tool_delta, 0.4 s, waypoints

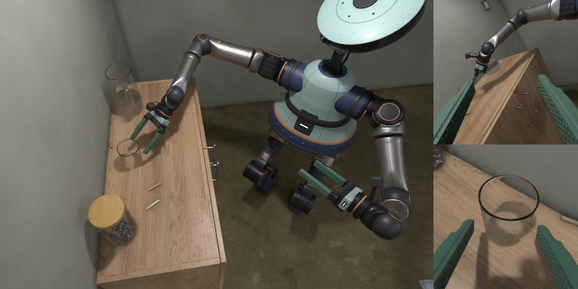R -285 842 623, -61 57 -55, -67 1 74, 80. L 280 678 414, -65 7 76, 71 40 58, 80. Camera 917, 1 80 59, 100 -1 0

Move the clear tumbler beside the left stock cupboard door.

R492501565500500500500 L500500500
